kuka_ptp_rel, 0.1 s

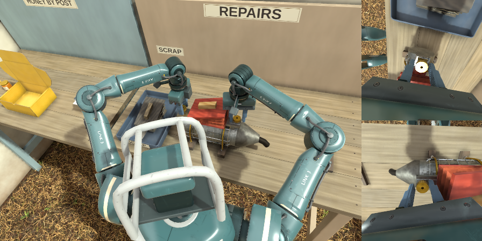R joints 112 23 -86 86 -70 103 -126, 454 -69 174, 0 1 -100, -22 98 1, 36. L joints 137 30 -123 91 -50 85 134, 462 155 173, 0 -1 -100, 100 -6 0, 36. Torso joints 269. Base. Camera -171 -165 921, 57 31 -76, 33 -93 -13

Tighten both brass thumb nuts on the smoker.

R: PTP_REL {A1 -0.18, A2 0.24, A3 0.30, A4 0.48, A5 -0.43, A6 -0.18, A7 -2.27}
R: GRIP(21.2)
L: PTP_REL {A1 0.17, A2 -0.27, A3 -0.30, A4 0.05, A5 0.08, A6 -0.30, A7 2.51}
L: GRIP(21.4)
